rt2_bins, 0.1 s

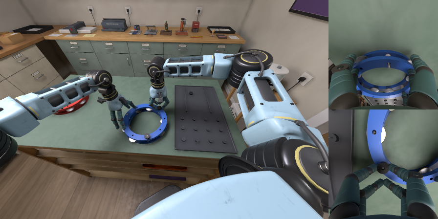R 504 -193 54, 0 0 -100, 28 96 0, 18, tips 18 -17 130, 19 17 130, -19 6 127, -19 -6 127. L 517 -13 47, -13 -17 -98, 79 -61 0, 112, tips 19 66 131, 19 -66 131, -19 -66 131, -19 66 131. Base. Head -26 49. Camera 120 -36 497, 59 -29 -76, -44 -90 0

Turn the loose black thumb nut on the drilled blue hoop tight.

0 128 128 128 128 128 128 248 128 128 128 128 128 128 128 128 128 128 128 128 128 128 128 128 128 128 0 128 128 128 128 128 128 128 128 128 128 128 128 128 128 128 128 128
